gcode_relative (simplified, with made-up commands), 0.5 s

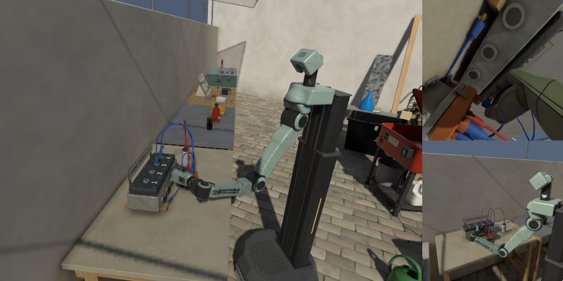R 691 -99 142, -25 -97 0, 97 -25 3, 10, tips 19 38 149, 31 67 150, 9 68 149, -13 52 68. Base. Camera 887 1122 870, -26 -88 -40, -96 27 4

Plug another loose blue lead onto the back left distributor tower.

G91 G1 X0.2 Y-0.3 Z-4.6 A0.0 B0.0 C0.0 S0.0
